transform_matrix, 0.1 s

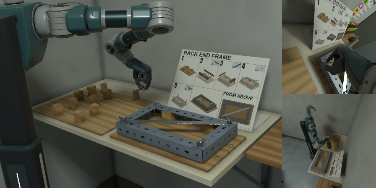R 314 -396 138, -1 0 -100, 0 -100 0, 4, tips 15 33 124, 16 60 126, 7 44 65, -10 42 58, -21 41 53. Base. Camera -1122 -646 633, 92 17 -34, 15 -99 -7
matrix: 1.000 0.004 -0.008 0.314 0.004 -1.000 0.000 -0.396 -0.008 0.000 -1.000 0.138; gripper: 0.004; thumb: 0.015 0.033 0.124; index: 0.016 0.060 0.126; middle: 0.007 0.044 0.065; ring: -0.010 0.042 0.058; little: -0.021 0.041 0.053
base: 0.000 0.000 0.000

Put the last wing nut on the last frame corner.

matrix: 0.999 -0.031 -0.008 0.298 -0.031 -1.000 0.002 -0.436 -0.008 -0.001 -1.000 0.130; gripper: 0.000; thumb: 0.015 0.040 0.122; index: 0.017 0.052 0.123; middle: 0.007 0.044 0.064; ring: -0.010 0.041 0.058; little: -0.021 0.041 0.052
